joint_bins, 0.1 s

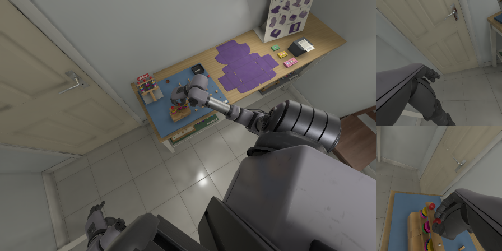R joints -10 27 117 32 -68 -8, 427 -337 992, 0 0 -100, 94 35 0, 11, tips 15 33 124, 22 59 125, 5 60 125, -12 43 56, -28 40 51. L joints -14 6 128 4 -77 4, 390 290 1015, 0 0 -100, -100 0 0, 96, tips 15 12 123, 26 -105 124, 5 -106 125, -16 -106 122, -40 -102 103. Torso joints 626. Base. Camera 187 -45 1710, 16 -27 -95, -86 -51 0

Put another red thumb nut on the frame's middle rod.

128 127 127 128 128 127 0 128 128 128 128 128 128 128 128 128 128 128 128 128 128 128 128 128 128 128 128 128 255 128 128 128 128 128 128 128 128 128 128 128 128 128 128 128 128 128 128 128
